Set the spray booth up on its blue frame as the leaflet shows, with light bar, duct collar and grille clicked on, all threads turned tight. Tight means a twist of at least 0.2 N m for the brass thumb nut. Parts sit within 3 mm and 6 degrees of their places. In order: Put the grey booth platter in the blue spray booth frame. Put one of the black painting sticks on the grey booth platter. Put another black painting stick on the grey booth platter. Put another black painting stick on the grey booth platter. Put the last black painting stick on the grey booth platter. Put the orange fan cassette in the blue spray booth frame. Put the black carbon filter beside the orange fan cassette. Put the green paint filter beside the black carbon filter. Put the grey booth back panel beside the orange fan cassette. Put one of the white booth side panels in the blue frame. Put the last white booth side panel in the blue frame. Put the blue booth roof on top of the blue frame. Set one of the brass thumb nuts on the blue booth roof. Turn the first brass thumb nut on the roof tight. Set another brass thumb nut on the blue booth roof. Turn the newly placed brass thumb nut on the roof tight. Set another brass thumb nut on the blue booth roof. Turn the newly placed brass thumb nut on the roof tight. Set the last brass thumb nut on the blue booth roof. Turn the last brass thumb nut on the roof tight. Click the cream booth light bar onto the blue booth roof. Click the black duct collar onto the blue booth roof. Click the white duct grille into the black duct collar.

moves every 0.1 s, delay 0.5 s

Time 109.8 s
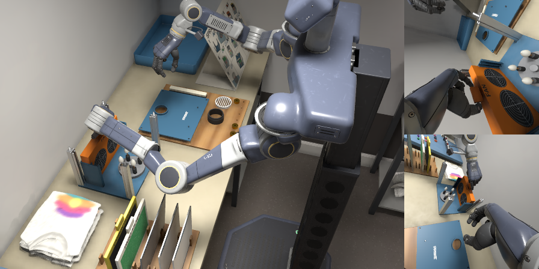C547 R466741562500600500415500448027t515525625i524567625m506568625r490540566l478539560e550731596 L406765510448584518468500405032t518485625i518422626m506455564r490457556l478458551e480730428

Lr500500502l501501503
Lr500500501l500500501
Ll500500501
L501498500
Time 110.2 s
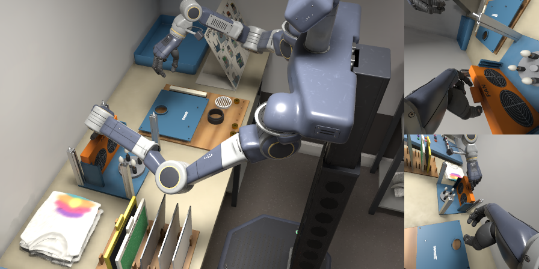C547 R466741562500600500415500448027t515525625i524567625m506568625r490540566l478539560e550731596 L406765510448584518468500405037t516489625i516418626m506456572r490459563l478460557e480730428

L501491500
L501482500t500501500i500498500
L501474499
L502471496
L504477489
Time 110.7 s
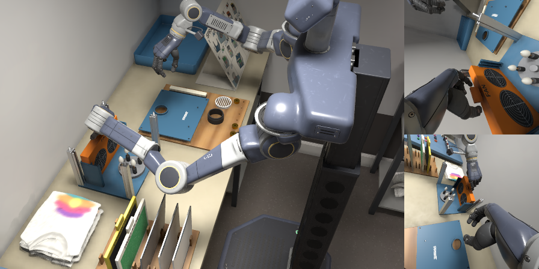C547 R466741562500600500415500448027t515525625i524567625m506568625r490540566l478539560e550731596 L406765510448584518468500405036t515489625i516418626m506457574r490460566l479461559e480730428

L507486480
L512493468
L515497459e512509467
L517498453
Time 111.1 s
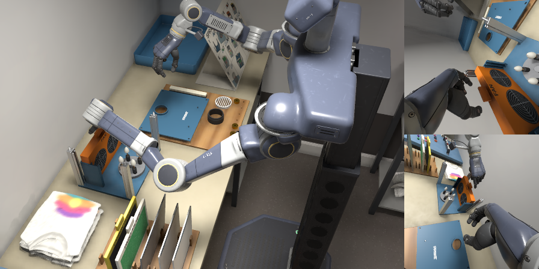C547 R466741562500600500415500448027t515525625i524567625m506568625r490540566l478539560e550731596 L406755510448584518468500405038t515489625i516417626m506457574r490460566l479461560e478726427

L517497451500499500500
L517497451
L518498451
L518498451e522507473
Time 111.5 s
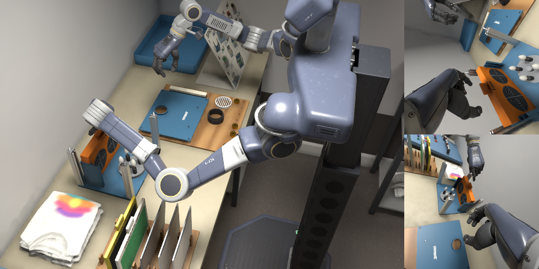C547 R466741562500600500415500448027t515525625i524567625m506568625r490540566l478539560e550731596 L410751497448584518468500405038t515489625i516416626m506457574r490460566l479461560e481728416

L517497452e522505474
L517497451499499499500
L517498451
L517497451
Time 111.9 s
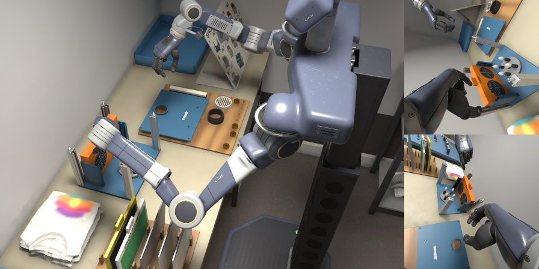C547 R466741562500600500415500448027t515525625i524567625m506568625r490540566l478539560e550731596 L418750476448583517469500405038t515489625i516416626m506457574r490460566l479461560e491735402

L518497451500499500500
L518497452e523501483
L517498452
L516498455
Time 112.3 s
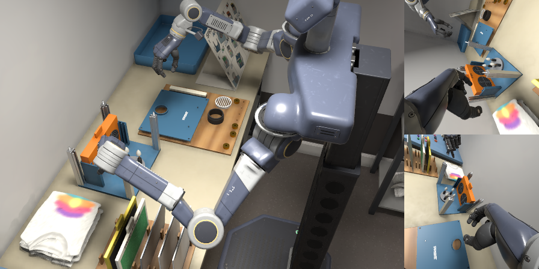C547 R466741562500600500415500448027t515525625i524567625m506568625r490540566l478539560e550731596 L425749454448584516470500405038t515489625i516416626m506457574r490460566l479461560e502738391

L514499460
L511503469499499499500
L508508480
L504516491
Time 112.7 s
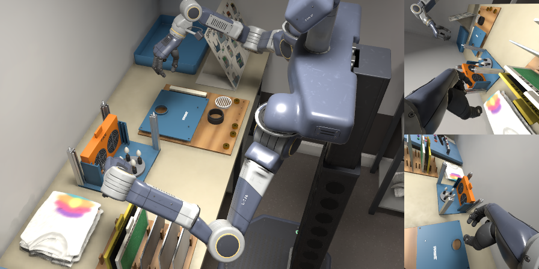C547 R466741562500600500415500448027t515525625i524567625m506568625r490540566l478539560e550731596 L432748432447583516471500404038t515489625i516416626m506457574r490460566l479461560e513739384

L502521497500500500500
L501518500e505505502
L501511500
L501507500
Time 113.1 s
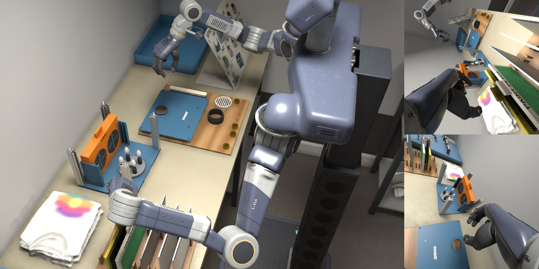C547 R466741561500600500415500448027t515525625i524567625m506568625r490540566l478539560e550731596 L437750418447584515472500404038t515489625i516416626m506457574r490460566l479461560e519741381

L501504500
L501501501
hold
hold
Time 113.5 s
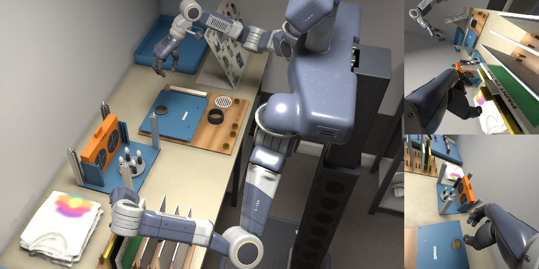C547 R466741562500600500415500448027t515525625i524567625m506568625r490540566l478539560e549731596 L437758417447584515472500404038t515489625i516416626m506457574r490460566l479461560e522743382

hold
hold
hold
hold
hold
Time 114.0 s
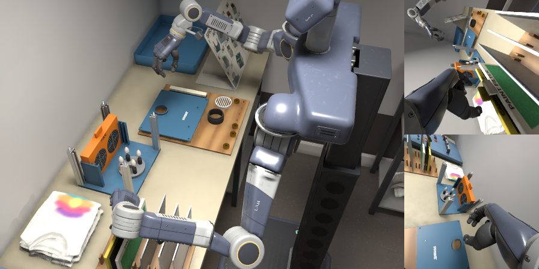C547 R466741562500600500415500448027t515525625i524567625m506568625r490540566l478539560e549731596 L437759417447584515472500404038t515489625i516416626m506457574r490460566l479461560e522744383

hold
L501504501
L502510501
L502512500
L501512500
L501510500
L501506500
L502504500
L502502500
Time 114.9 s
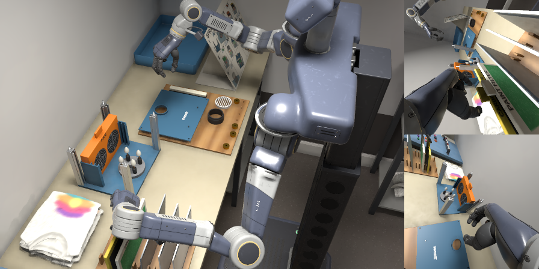C547 R466741562500600500415500448027t515525625i524567625m506568625r490540566l478539560e549731596 L437762418447584515472500404038t515489625i516416626m506457574r490460566l479461560e523745384

L501500500
hold
hold
Lt500496500i500504500
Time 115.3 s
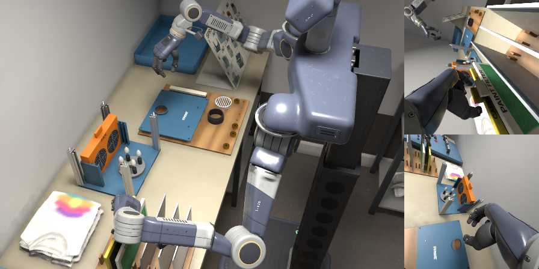C547 R466741562500600500415500448027t515525625i524567625m506568625r490540566l478539560e549731596 L437766418447584515472500404038t515489625i516416626m506457574r490460566l479461560e524747385

Lt500495500
Li500505500
Lt500496500i499505500
Lt500497500i500505500
Lt500496500i500505500
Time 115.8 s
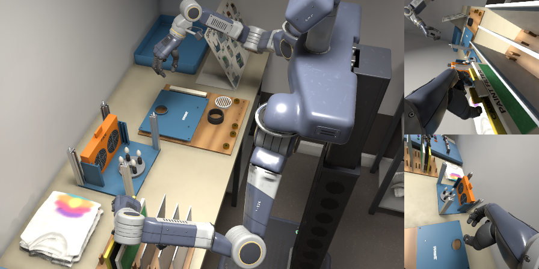C547 R466741562500600500415500448027t515525625i524567625m506568625r490540566l478539560e549731596 L437766418448584515472500404037t515489625i516417626m506457574r490460566l479461560e524747385

Lt500496500i500506500
Lt500500499i500501500
Lt500495499i500505499
L501500500t501490498i501511498m500500497r500500497l500500498
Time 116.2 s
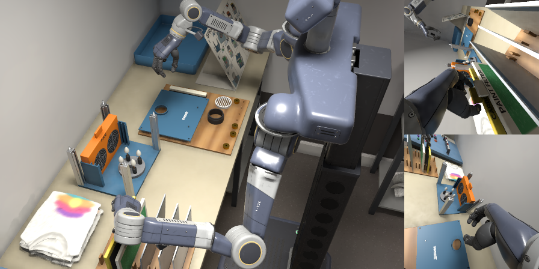C547 R466741562500600500415500448027t515525625i524567625m506568625r490540566l478539560e549731596 L437766418447584515472500404028t515483625i515424626m506457574r490460566l479461560e524747385

Lt501485498i502515497l501500497
Lt501486498m500500497r500500497
Lt501485498i502515497m500500497r500500497l501499497
Li501515497m500500497r500500497
Lm500500497r500500497l500500498
L501498500m500500497r500500497l500500498
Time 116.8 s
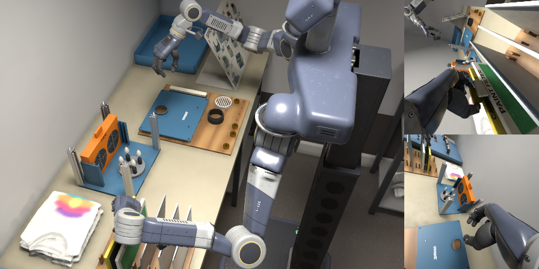C547 R466741562500600500415500448027t515525625i524567625m506568625r490540566l478539560e549731596 L437766418447584515472500404024t515481624i515427625m506457572r490460564l479461558e524747385

L501492500
L501484500m500500497r500499498l500499498
L502477501
L502473501
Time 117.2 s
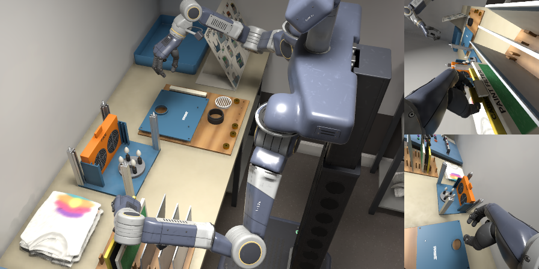C547 R466741562500600500415500448027t515525625i524567625m506568625r490540566l478539560e549731596 L437766418447584515472500404024t515481624i515427625m506457568r490460560l479460555e524747385

L501471500m500499498r499499499l500499499e492486491
L501469501e490484490
L500462505e486481491
L499455510m500499500r500499499e482478492
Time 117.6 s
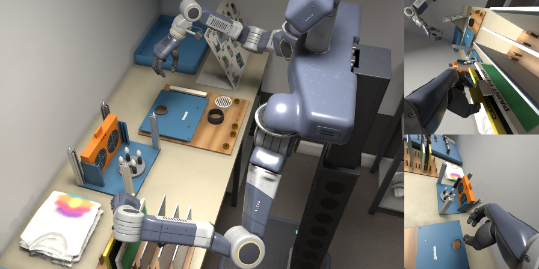C547 R466741561500600500415500448027t515525625i524567625m506568625r490540566l478539560e549731596 L437760417448584515472500404024t515481624i515427625m506456564r490459558l479460552e523745384

L498451513e479475494
L497451517e476473496
L497451520e476471497
L496453522500501500500e474469500
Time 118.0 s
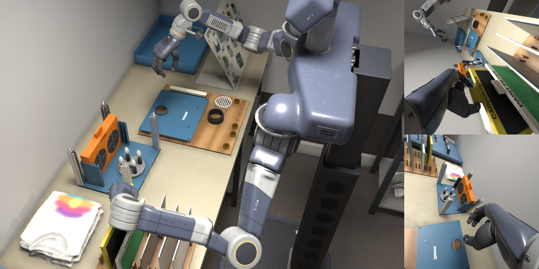C547 R466741561500600500415500448027t515525625i524567625m506568625r490540566l478539560e549731596 L437746418448584515472500404024t515481624i515427625m506455563r490459557l478459552e518738380

L494458528e473471505
L493464536e472474510
L491473543e473478514
L490482547501501501500
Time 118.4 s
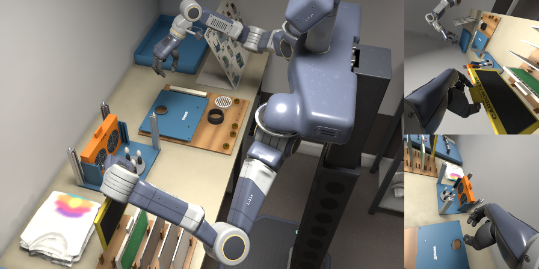C547 R466741561500600500415500448027t515525625i524567625m506568625r490540566l478539560e550731596 L435725425448584515472500404025t515481624i515427625m506455563r490458556l478459551e509726377

L489491549
L489496550500501501500
L489499550t500485497r500499499
L489499550e478489527
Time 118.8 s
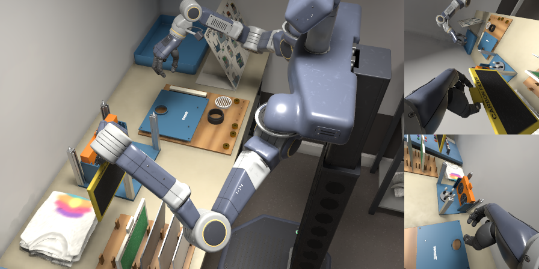C547 R466741561500600500415500448027t515525625i524567625m506568625r490540566l478539560e549731596 L431709441448584515471500404025t515481624i515427625m506455563r490458556l478459551e497714381

L489499551500501500500e480488528
L490500550e480490532
L489503550501501501500e483493532
L489508548
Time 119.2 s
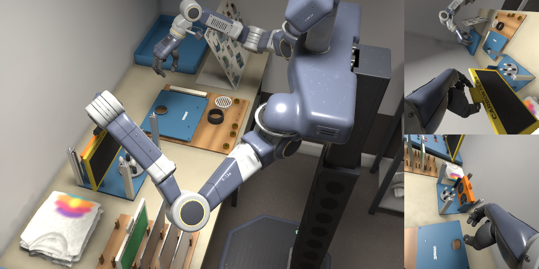C547 R466741562500600500415500448027t515525625i524567625m506568625r490540566l478539560e550731596 L426707463448584516470500405025t515481624i515427625m506455563r490458556l478459551e486710392

L490518544500501501500
L492528539
L494533531
L495535523
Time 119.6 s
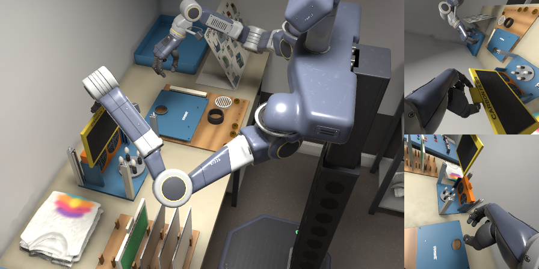C547 R466741562500600500415500448027t515525625i524567625m506568625r490540566l478539560e550731596 L420708486449584517468500405025t515481624i515427625m506455563r490457556l478459551e477705406

L498533513e502516507
L500529504e504514500
L501521499
L502513498
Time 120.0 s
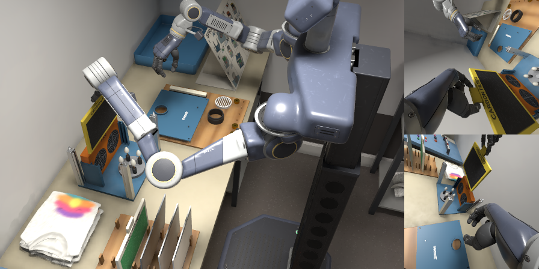C547 R466741562500600500415500448027t515525625i524567625m506568625r490540566l478539560e550731596 L416719504449584517467499405025t515481624i515427625m506455563r490457556l478459551e474709418

L502507499
L501504500
hold
hold
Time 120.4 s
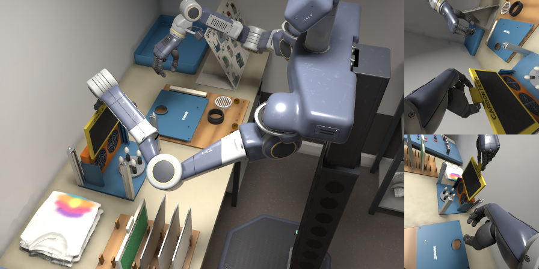C547 R466741562500600500415500448027t515525625i524567625m506568625r490540566l478539560e550731596 L415732507448584517467500405025t515481624i515427625m506455563r490457556l478459551e475715419

L502499499
hold
hold
hold
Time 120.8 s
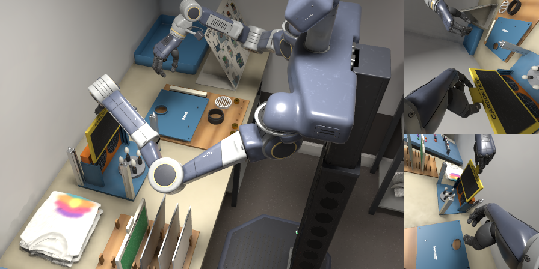C547 R466741562500600500415500448027t515525625i524567625m506568625r490540566l478539560e550731596 L415734508448584517467500405025t515481624i515427625m506455563r490457556l478459551e476717419

hold
L500499499
L499500500
L498501501
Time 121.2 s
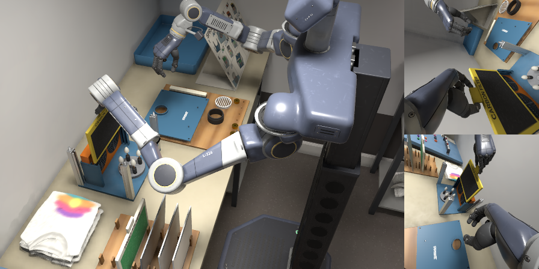C547 R466741562500600500415500448027t515525625i524567625m506568625r490540566l478539560e550731596 L415734507448584517467500405025t515481624i515427625m506455563r490457556l478459551e476717419

L497501501
L498501501
L498501500500499500500
L498501500
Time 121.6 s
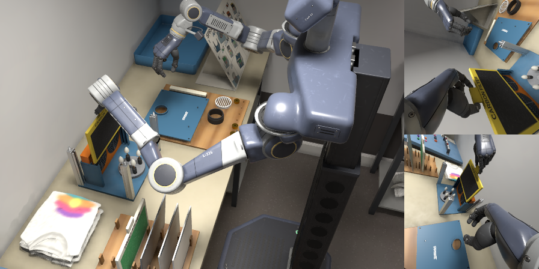C547 R466741562500600500415500448027t515525625i524567625m506568625r490540566l478539560e550731596 L415735508448584517467500405025t515481624i515427625m506455563r490457556l478459551e476717419

L499500500
L500500500
L501500499
L502502499
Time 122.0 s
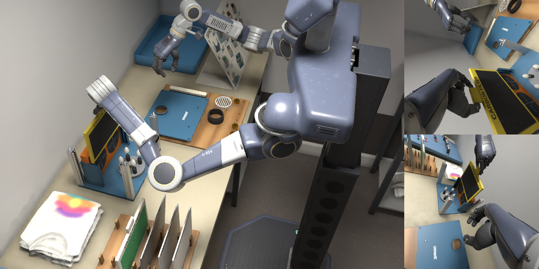C547 R466741562500600500415500448027t515525625i524567625m506568625r490540566l478539560e550731596 L413736508448584517468500405025t515481624i515427625m506455563r490457556l478459551e476717420

L502503499
L501504499
L501504499
L501504499
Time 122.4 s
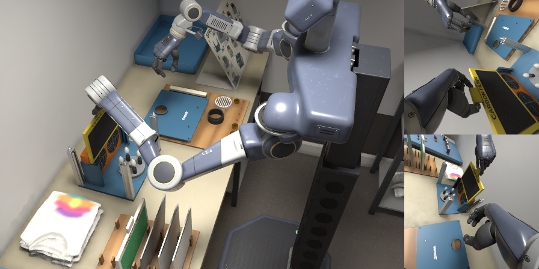C547 R466741562500600500415500448027t515525625i524567625m506568625r490540566l478539560e550731596 L413736508448584517468500405025t515481624i515427625m506455563r490457556l478459551e475717421

L501504499
L501505499
L502504499
L502502500
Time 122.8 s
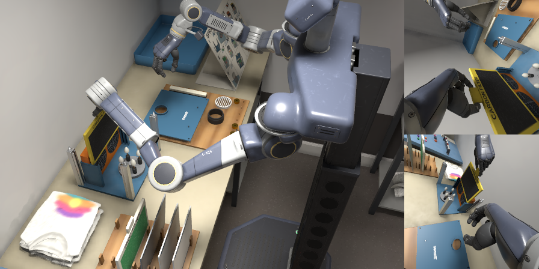C547 R466741562500600500415500448027t515525625i524567625m506568625r490540566l478539560e550731596 L413738508448584517468500405025t515481624i515427625m506455563r490457556l478459551e476718421

L501500500
hold
hold
L502499499
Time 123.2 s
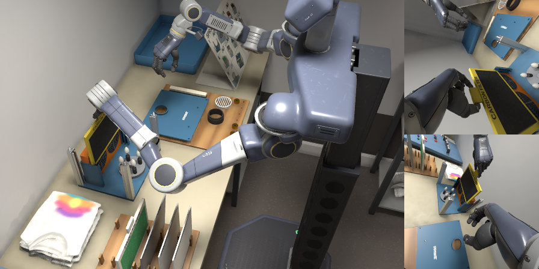C547 R466741562500600500415500448027t515525625i524567625m506568625r490540566l478539560e550731596 L413741508448584517468499405025t515481624i515427625m506455563r490457556l478459551e476719421

hold
hold
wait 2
L501506499
L501513499
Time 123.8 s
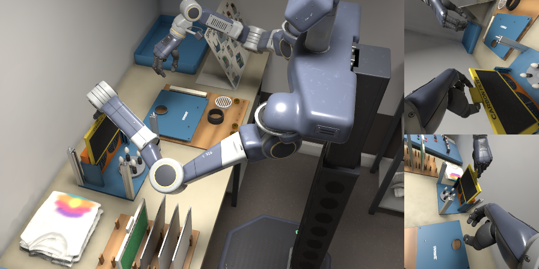C547 R466741562500600500415500448027t515525625i524567625m506568625r490540566l478539560e550731596 L413741508448584517468500405025t515481624i515427625m506455563r490457556l478459551e476720421

L501521499
L501526500e504511500
L501529500e504511501
L501528499
L502525499
L502521499500500501500
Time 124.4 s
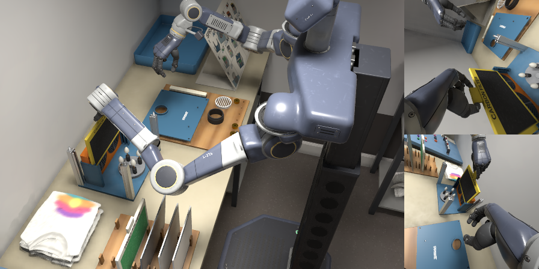C547 R466741562500600500415500448027t515525625i524567625m506568625r490540566l478539560e550731596 L413745508448584517468500405025t515481624i515427625m506455563r490457556l478459551e478723421

L502516499
L501510499
L501505500
L502503500
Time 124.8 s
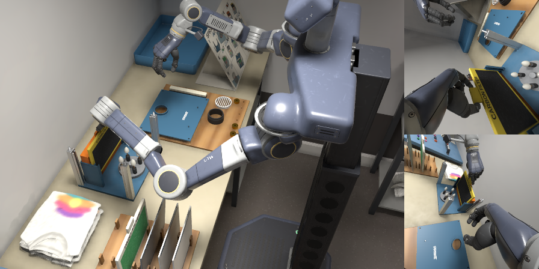C547 R466741562500600500415500448027t515525625i524567625m506568625r490540566l478539560e550731596 L412758508448584517468500405025t515481624i515427625m506455563r490457556l478459551e480728421

hold
L501499499
hold
hold
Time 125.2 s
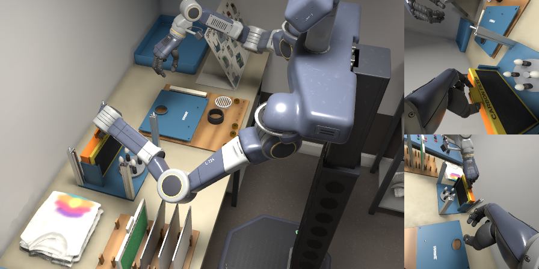C547 R466741562500600500415500448027t515525625i524567625m506568625r490540566l478539560e550731596 L412765508448583517468499405025t515481624i515427625m506455563r490457556l478459551e481731421

hold
Lt500493499i501508499
Lt499500500i500501500
Lt500502500i500499500
Lt500502500i500497500
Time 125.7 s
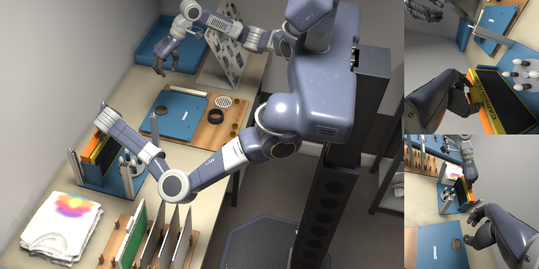C547 R466741562500600500415500448027t515525625i524567625m506568625r490540566l478539560e550731596 L413765508448584517468499405027t515482625i515426626m506455563r490457556l478459551e482731421

Lt500503500i500496500
Lt500507500i500493500m500501503r500501502l500501502
Lt500505500m500501506r500503503l500501504
Lm500500506r500502506l500501503
Lm500500506r500501504l501501505
Lm500501505
Lm500501504r500500502l501501504
Lr500500502l500500502
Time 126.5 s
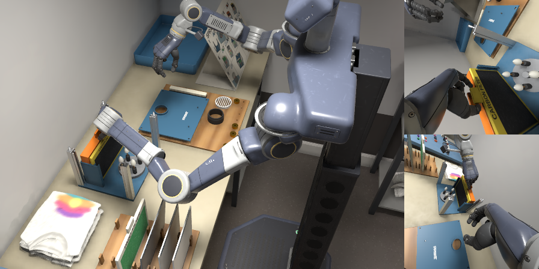C547 R466741562500600500415500448027t515525625i524567625m506568625r490540566l478539560e550731596 L413765508448583517468499405034t515487625i515420626m506455565r490458557l478459552e482731421

Lm500500501r500500502
Lr500500502
Lr500500502
Lr500500502
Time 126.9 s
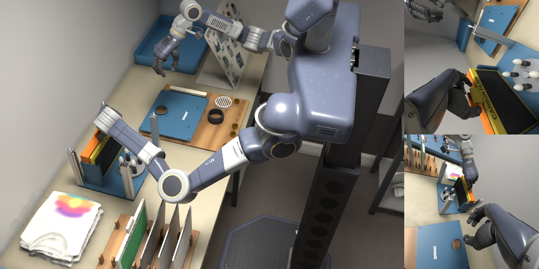C547 R466741562500600500415500448027t515525625i524567625m506568625r490540566l478539560e550731596 L413765508448584517468499405036t515489625i515418626m506456572r490460562l479461558e482731421

hold
L501500499
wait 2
L501499499
hold
L501498499
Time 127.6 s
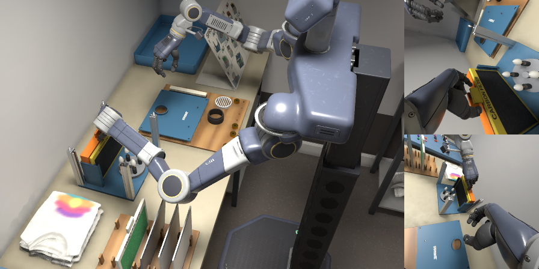C547 R466741562500600500415500448027t515525625i524567625m506568625r490540566l478539560e550731596 L413765508448584517468499405036t515489625i515418626m506457574r490460566l478461559e482731421

L501491499
L502483499t500501500i500498500
L502476499
L502472497i500499500e493485497
L504477490499500499500
L507485481499499498500
L511492470500499497500
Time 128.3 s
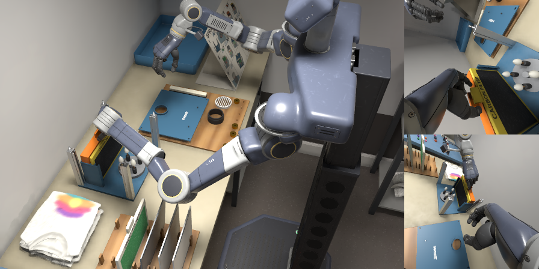C547 R466741562500600500415500448027t515525625i524567625m506568625r490540566l478539560e550731596 L412763508448583517468499405037t515489625i515418626m506457574r490460566l478461559e481730421

L515496460500499497500
L517497454499499496500
L517496452499500496500e516503469
L517497451499500496500
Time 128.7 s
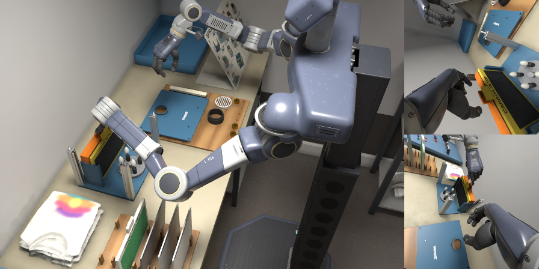C547 R466741562500600500415500448027t515525625i524567625m506568625r490540566l478539560e550731596 L414753505448584516468499405038t515490625i515417626m506457574r490460566l478461559e480726417

L518498451498499496500
L518497452498499495500
L518497452499499495500
L517497451499499496500e521501477
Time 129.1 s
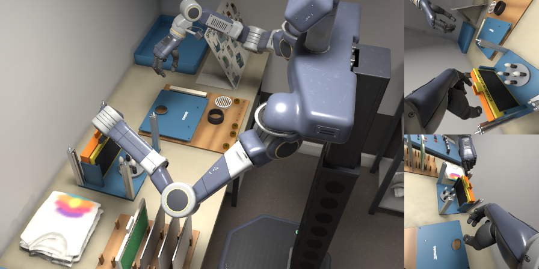C547 R466741562500600500415500448027t515525625i524567625m506568625r490540566l478539560e550731596 L420751487452587515470500405038t515490625i515417626m506457574r490460566l478461559e487729403

L517496451499500496500e520498478
L517496451499500496500e520498481
L517497452499499496500e520498483
L518497452498499495500
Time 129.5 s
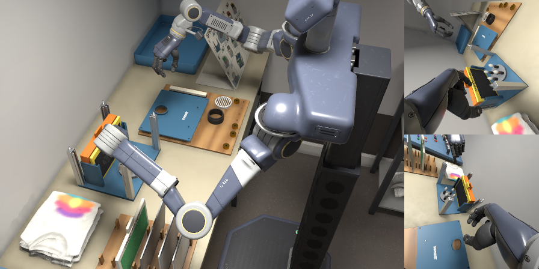C547 R466741562500600500415500448027t515525625i524567625m506568625r490540566l478539560e550731596 L427750466457590512471500404038t515490625i515417626m506457574r490460566l478461559e497732392

L518497452498499495500
L516497454499499496500
L514497459499500496500
L511502469499500497500e511495491
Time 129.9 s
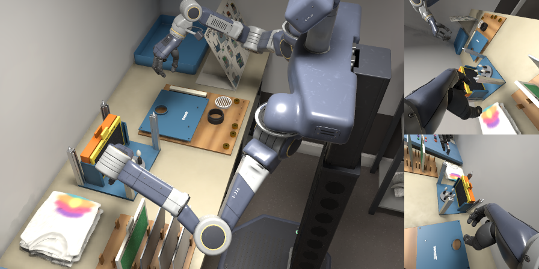C547 R466741562500600500415500448027t515525625i524567625m506568625r490540566l478539560e550731595 L435749444462592511472500404038t515490625i515417626m506457574r490460566l478461559e507732382

L508508479499499498500
L505515490
L503521497
L501518500
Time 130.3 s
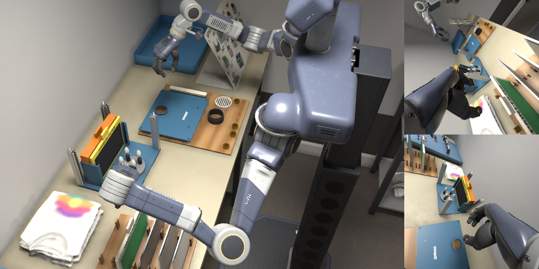C547 R466741562500600500415500448027t515525625i524567625m506568625r490540566l478539560e550731595 L442748423468594509474500404038t515490625i515417626m506457574r490460566l478461559e515731377

L501512500
L501507500
L501504500
L501502501
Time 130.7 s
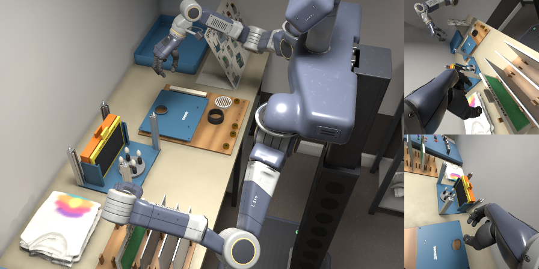C547 R466741561500600500415500448027t515525625i524567625m506568625r490540566l478539560e550731595 L445753415470595508474500403038t515490625i515417626m506457574r490460566l478461559e519733376

hold
hold
hold
hold
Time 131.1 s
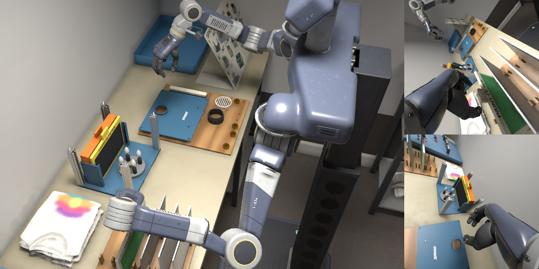C547 R466741562500600500415500448027t515525625i524567625m506568625r490540566l478539560e550731596 L445758415470595508474500403038t515490625i515417626m506457574r490460566l478461559e520735377

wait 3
L502499501
hold
hold
L501499500
L501500500
L501504500
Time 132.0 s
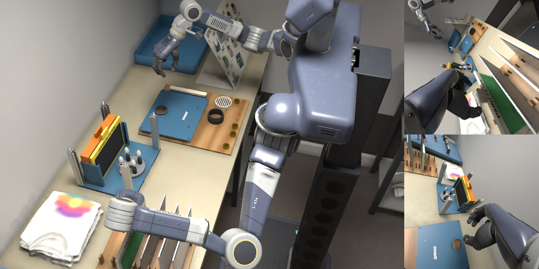C547 R466741562500600500415500448027t515525625i524567625m506568625r490540566l478539560e550731595 L445759415470595508474500403038t515490625i515417626m506457574r490460566l478461559e520735377

L501509501
L501512501
L501512500
L501509500
L501506500
